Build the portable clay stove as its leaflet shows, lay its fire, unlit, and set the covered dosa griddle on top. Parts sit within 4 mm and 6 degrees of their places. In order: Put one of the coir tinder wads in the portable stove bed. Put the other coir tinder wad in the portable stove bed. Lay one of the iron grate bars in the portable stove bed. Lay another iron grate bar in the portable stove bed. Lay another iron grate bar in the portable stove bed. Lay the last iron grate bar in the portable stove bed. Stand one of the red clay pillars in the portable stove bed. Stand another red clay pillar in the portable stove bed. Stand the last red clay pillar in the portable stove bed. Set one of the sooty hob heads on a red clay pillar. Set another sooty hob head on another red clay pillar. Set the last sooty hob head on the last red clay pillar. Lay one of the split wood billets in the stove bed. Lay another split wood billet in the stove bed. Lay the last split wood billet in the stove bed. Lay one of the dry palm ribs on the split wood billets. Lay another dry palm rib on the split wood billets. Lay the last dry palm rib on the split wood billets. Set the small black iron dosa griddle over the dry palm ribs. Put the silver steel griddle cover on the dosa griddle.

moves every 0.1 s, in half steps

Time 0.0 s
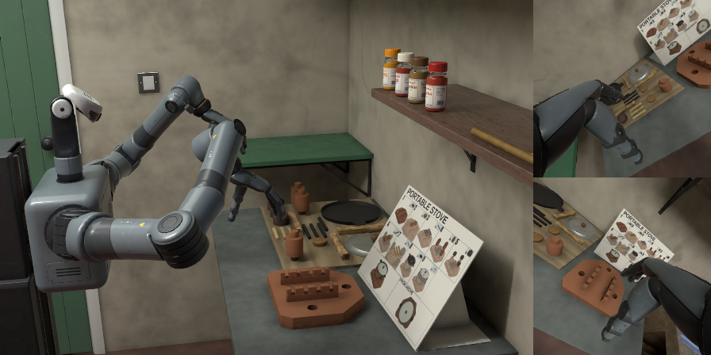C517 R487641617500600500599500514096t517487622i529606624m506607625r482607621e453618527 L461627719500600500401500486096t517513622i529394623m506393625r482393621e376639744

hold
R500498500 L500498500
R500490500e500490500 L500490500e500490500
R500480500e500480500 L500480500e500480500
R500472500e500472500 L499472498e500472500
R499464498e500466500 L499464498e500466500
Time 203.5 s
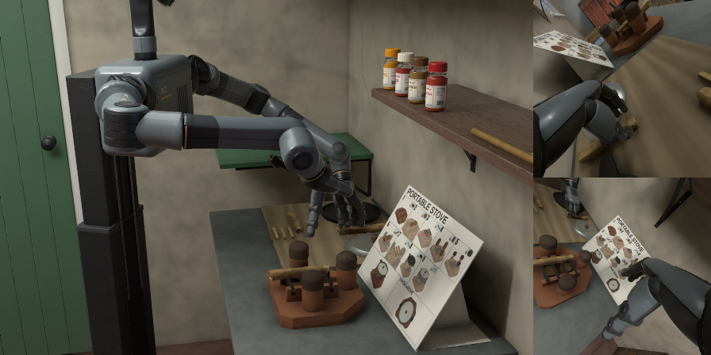C517 R530629570500600500580500560096t517487622i529606623m506607625r482607621e425568557 L555695734500600500486500599028t517475623i525431625m506431624r487460567e485597780

L503506505
L503508508
L502512506
L501518502
L499518498
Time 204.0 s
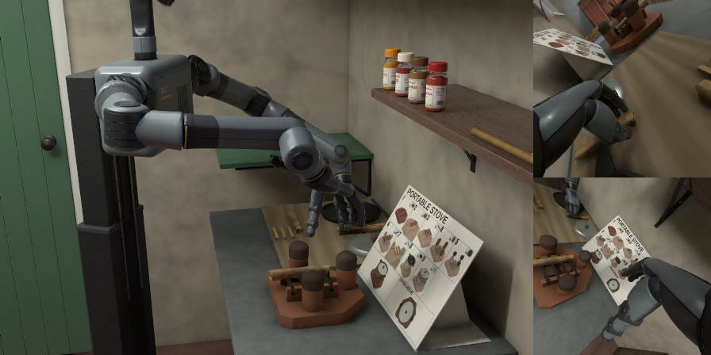C517 R530629570500600500580500560096t517487622i529606623m506607625r482607621e425568557 L555698735500600500486500599028t517475623i525431625m506431624r487460567e485599778

L500516500502500499500
L500514500
L500510500
L500506500
hold
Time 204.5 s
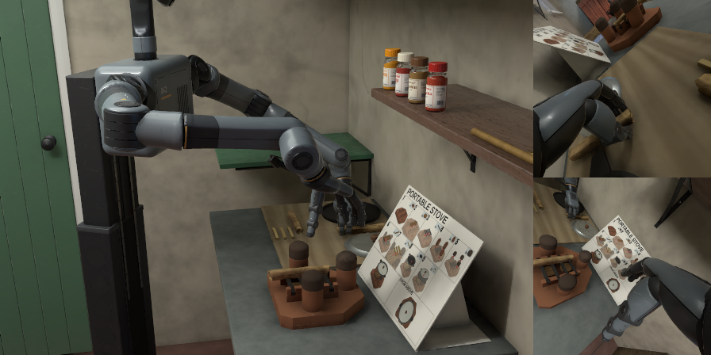C517 R530629570500600500580500560096t517487622i529606623m506607625r482607621e425568557 L555701735500600500486500599028t517475623i525431625m506431624r487460567e486602776

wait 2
Lt500496500i499506499m500505500
hold
Lt500496500i499505500m500505500
Lt500499500i500501500m500505500
Lm500501500
Lt501490498i500504499m500504498r500500499
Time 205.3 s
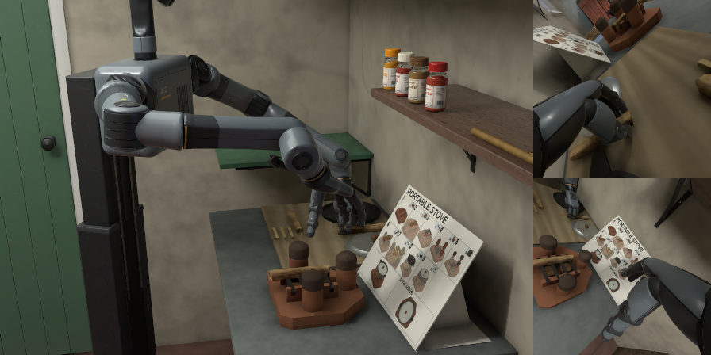C517 R530629570500600500580500560096t517487622i529606623m506607625r482607621e425568557 L555701735500600500486500599020t517473624i525436625m506436625r487460567e486602776

Lt502480494i499509497m500508496r500500497
Lt503475491i499512496m500511495
Lm500511495r500500497
Lt502476492i499513496m500513495r500500497
Lr500500497
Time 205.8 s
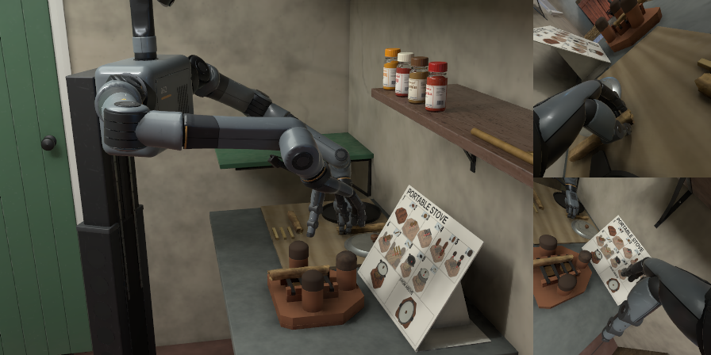C517 R530629570500600500580500560096t517487622i529606623m506607625r482607621e425568557 L555701735500600500486500599017t517470623i525437624m506437624r487460562e486602776

Lr500500497
hold
L498490501r500499497
L497470499
L493446490
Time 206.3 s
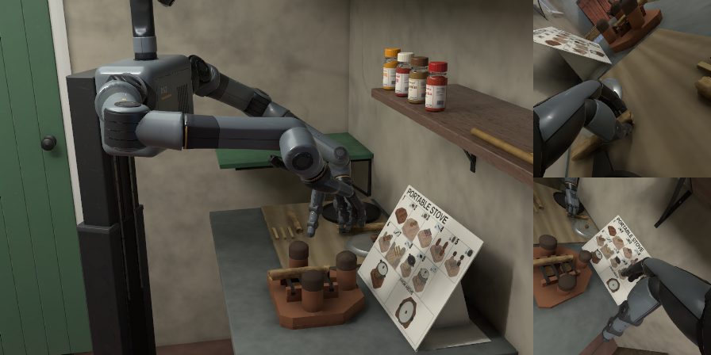C517 R531629570500600500580500560096t517487622i529606623m506607625r482607621e425568557 L555700735500600500486500599017t516470623i525437624m506437625r487459558e485600778

L485426474r500499499
L473420455
L464428437e494446530
L457440426e500452519
L454450418e502464511
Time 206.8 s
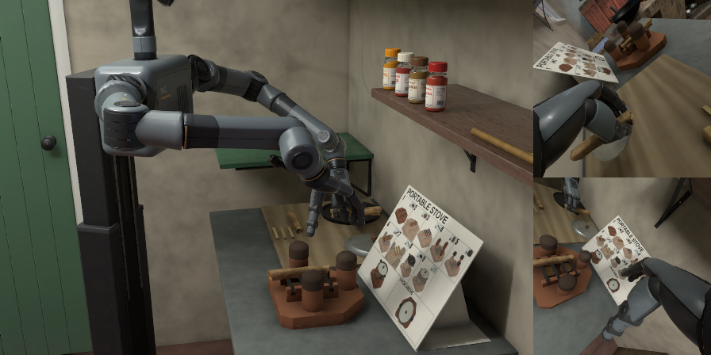C517 R530629570500600500580500560096t517487622i529606623m506607625r482607621e425568557 L548679722500600501486499599017t516470623i525437624m506437625r487458557e483586787

L451460413e505476504
L450468411
L448472409
L448476409
L446478409
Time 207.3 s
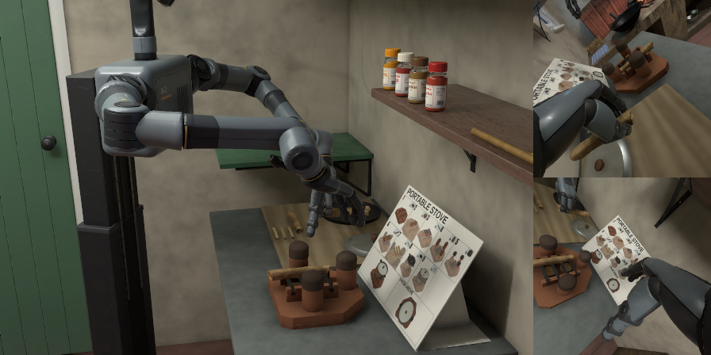C517 R530629570500600500580500560096t517487622i529606623m506607625r482607621e425568557 L535671700500600501486499599017t516470623i525437624m506437625r487458557e485583786

L446482409
L447482408
L447482408
L448482409
L446482409
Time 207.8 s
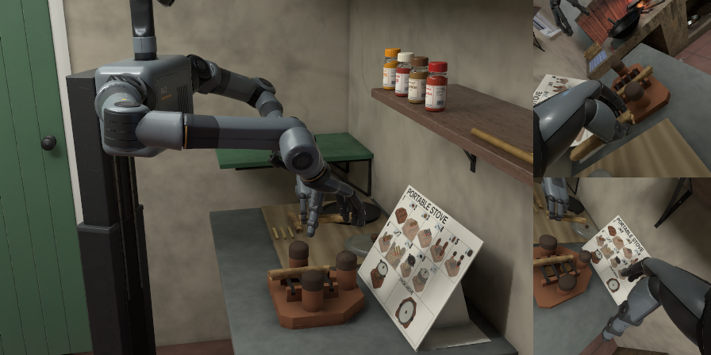C517 R530629570500600500580500560096t517487622i529606623m506607625r482607621e425568557 L521666675500600501486499599017t516470623i525437624m506437625r487458557e489594777

L448482409
L447484408
L447488408t504476492r500499499
L445492407
L446500409
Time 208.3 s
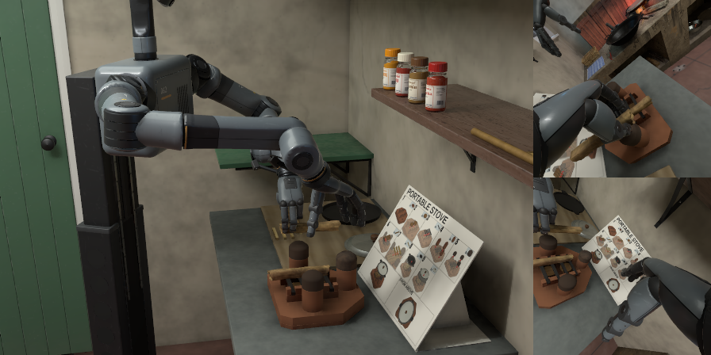C517 R530629570500600500580500560096t517487622i529606623m506607625r482607621e425568557 L505662647500600501486499599016t517470623i525437624m506437625r486457556e493606759

L447506408e503538417
L449522414e496536417
L453540421e485538422
L464554440497498499500e478534440
L477562465e476530463
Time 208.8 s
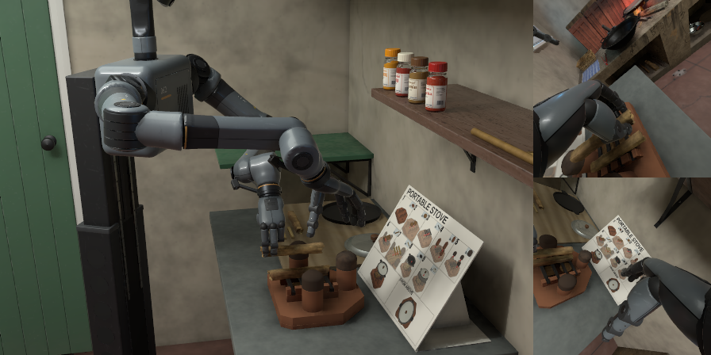C517 R530629569500600500580500560096t517487622i529606623m506607625r482607621e425568557 L493670624500600501486500599016t517470623i525437624m506437625r486457556e491616738

L490556485
L496542498
L499526503500500500500
hold
hold
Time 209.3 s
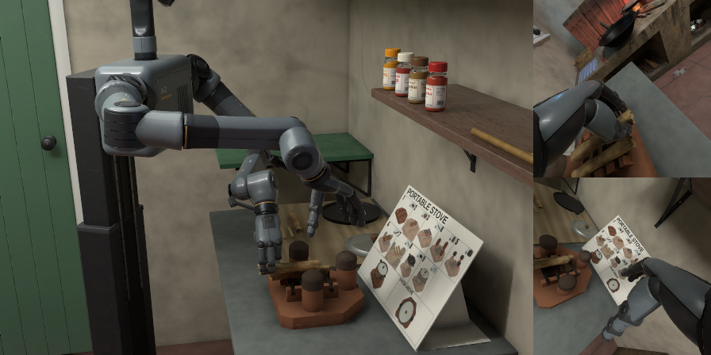C517 R531629570500600500580500560096t517487622i529606623m506607625r482607621e425568557 L491680622500600500486500599016t517470623i525437624m506437625r486457556e488620735

hold
hold
hold
L501504497499502498500
L503510493499504498500
L502516492497504499500
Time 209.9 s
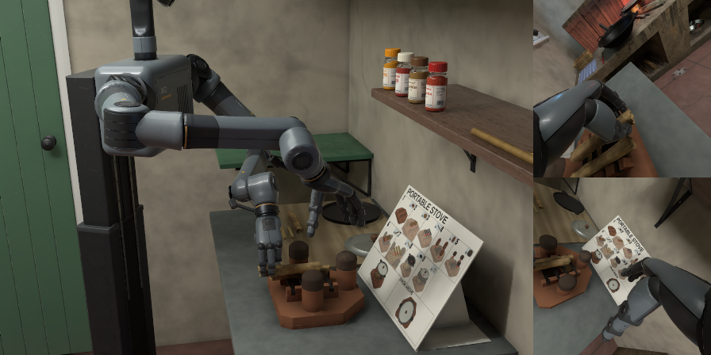C517 R530629570500600500580500560096t517487622i529606623m506607625r482607621e425568557 L491681622501600500487500599016t517470623i525437624m506437625r486457556e488620735

L500520493
L499520498
L499518503
L499514506
L499512506
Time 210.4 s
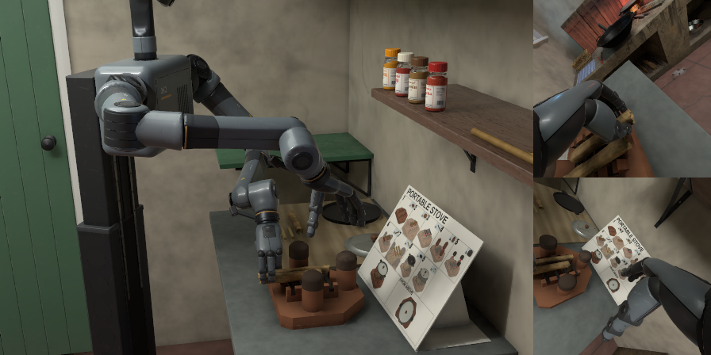C517 R530629570500600500580500560096t517487622i529606623m506607625r482607621e425568557 L491686621501600499488501599016t517470623i525437624m506437625r486457556e486621734

L500510507
L499508506
L499506503t502476491m500512494
L500504500
hold
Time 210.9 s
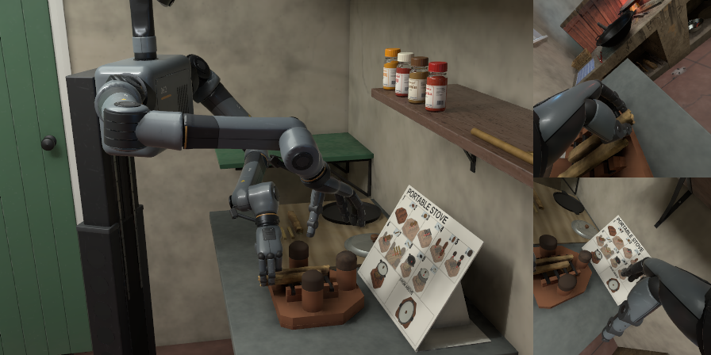C517 R530629570500600500580500560096t517487622i529606623m506607625r482607621e425568557 L491688622501600499488501599016t517470623i525437624m506437624r486457556e486622735

hold
L500500500501500502500t502482494i499509497m500509496
Lt500494499i500503499m500503499
Lt500501500i500499500m500499500
Lt500501500i500499500m500499500
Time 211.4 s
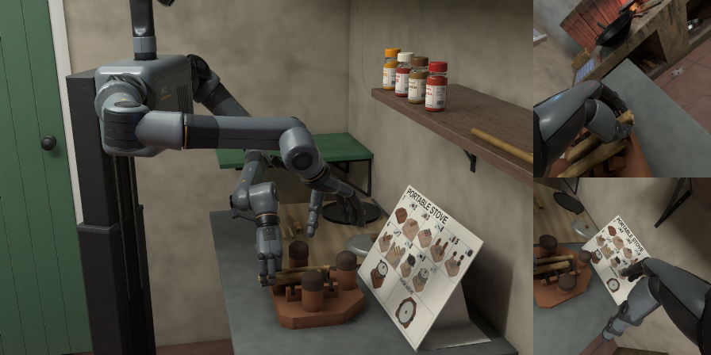C517 R530629570500600500580500560096t517487622i529606623m506607625r482607621e425568557 L491688622500600499488501599020t517472624i525436625m506436625r486457556e486622734

Lt500501500i500498500m500498500
Lt500502500i500498500m500498500
Lt500503500i500497500m500497500
Lr500500501
Lt500501500i500498500m500498500r500501505
hold
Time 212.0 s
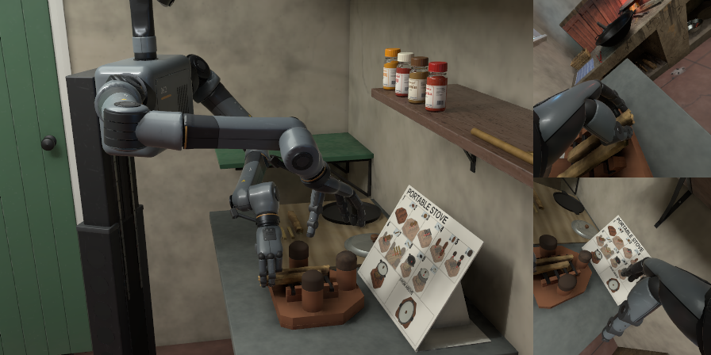C517 R530629570500600500580500560096t517487622i529606623m506607625r482607621e425568557 L491688622500600499488501599027t517475623i525432625m506432625r487458559e486622734

Lr500501505
Lr500501505
L498498501r500501504
L492498498r500501504
L482500498r500501502
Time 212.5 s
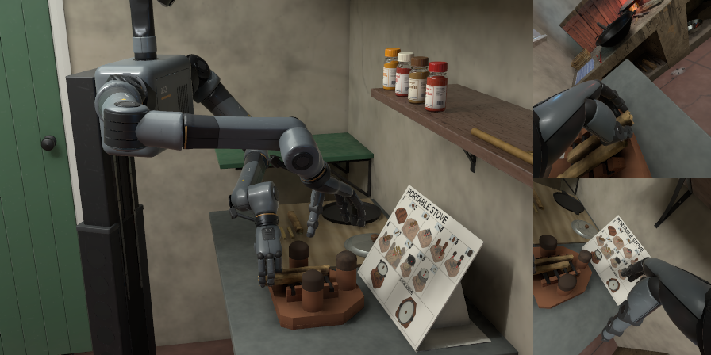C517 R531629570500600500580500560096t517487622i529606623m506607625r482607621e425568557 L490688622500600499488501599027t517475623i525432625m506432625r487459566e486622734

L469500496
L463498495
L468496492
L476498489
L487500484
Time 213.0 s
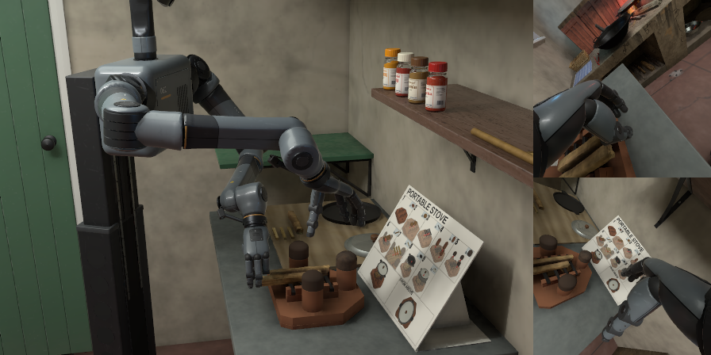C517 R530629570500600500580500560096t517487622i529606623m506607625r482607621e425568557 L482688620500600499488501599027t517475623i525432625m506432625r487460567e482625733

L496500479
L505500482
L511500488
L518500495
L523498502
